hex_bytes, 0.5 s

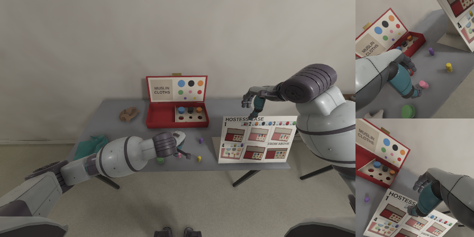R 343 400 414, 0 100 3, 7 -3 100, 59, tips 21 18 153, 30 98 155, 5 98 155. L 5 625 333, 0 100 0, -32 0 -95, 60, tips 21 -18 153, 30 -98 155, 6 -98 155. Base. Head 0 48. Camera 732, 0 74 67, 100 0 0

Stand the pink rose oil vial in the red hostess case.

7E28007F38008008007F380080080080080080080080080085181E8A57F77F280F7ED800800800800800800800800800800800800800800
